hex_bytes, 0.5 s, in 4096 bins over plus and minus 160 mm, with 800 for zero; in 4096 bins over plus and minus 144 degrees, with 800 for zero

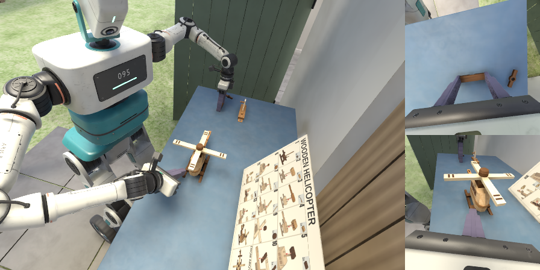R -6 695 507, 48 59 65, 81 0 -59, 0. L 178 720 992, 0 100 -1, 31 1 95, 71. Base. Camera 733, 7 69 72, 99 -11 0

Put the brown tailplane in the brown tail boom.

800800800800800800FF67EC60D4B28028028E385E800800800
